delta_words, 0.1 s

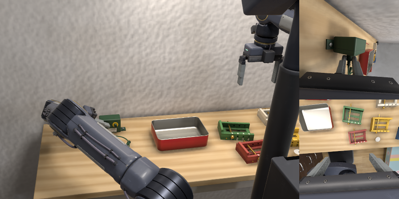R 367 476 1038, 0 100 0, 98 0 20, 110. L -154 757 1161, 78 52 36, 52 -85 9, 15. Base. Camera 798, 1 47 88, 100 -3 0

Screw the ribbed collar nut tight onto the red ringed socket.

R right 0 L right 0 tipnear 1 tipleft 4 close 5 B500500500
